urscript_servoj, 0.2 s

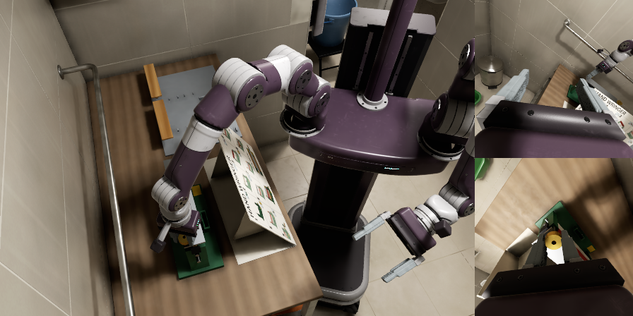R joints 32 34 23 79 -1 44 149, 442 -434 221, -1 -1 -100, 0 -100 1, 31. L joints -3 -6 55 112 -52 -59 -144, 446 15 344, 63 -71 -32, -63 -70 34, 94. Torso joints 806. Base. Camera 849 -165 1170, -58 -16 -80, -23 97 -3
servoj([0.5638, 0.5987, 0.4039, 1.3743, -0.0204, 0.7719, 2.5931]) # right
rq_move(172) # right
servoj([-0.0575, -0.0972, 0.9682, 1.9525, -0.9029, -1.0319, -2.5153]) # left
rq_move(0) # left
set_torso([0.806])
set_base([0.000, 0.000, 0.0000])

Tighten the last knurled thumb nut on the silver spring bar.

servoj([0.5630, 0.6064, 0.4052, 1.3701, -0.0203, 0.7675, 2.5943]) # right
rq_move(194) # right
servoj([-0.0584, -0.0945, 0.9673, 1.9496, -0.9028, -1.0303, -2.5139]) # left
set_base([0.000, 0.000, -0.0001])
